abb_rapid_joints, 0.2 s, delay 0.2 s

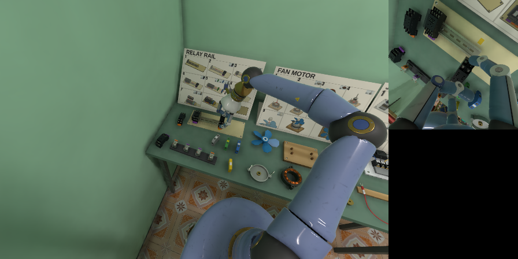R joints 26 61 76 89 134 -64 -41, 536 239 102, -5 34 -94, 6 -94 -34, 63, tips 0 28 103, 41 19 148, -41 19 148. Torso joints 470. Base. Head 20 53. Camera 10 176 686, 57 21 -80, 35 -94 0
MoveAbsJ [25.5,61.2,76.4,88.9,134.0,-63.9,-41.5], vmax, fine, tool0;
g_MoveTo 62.9;
Set_thumb [0.0,28.1,102.7];
Set_index [40.6,18.9,147.7];
Set_middle [-41.2,19.3,147.9];
Set_torso [469.7];
Set_base [0.0,0.0,0.0];
Set_head [20.2,52.8];

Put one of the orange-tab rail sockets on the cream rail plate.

MoveAbsJ [24.5,68.6,74.0,78.8,131.5,-68.3,-54.7], vmax, fine, tool0;
g_MoveTo 47.9;
Set_thumb [0.0,28.0,102.8];
Set_index [24.7,16.8,145.6];
Set_middle [-25.1,17.1,146.3];
Set_base [0.0,0.1,0.0];
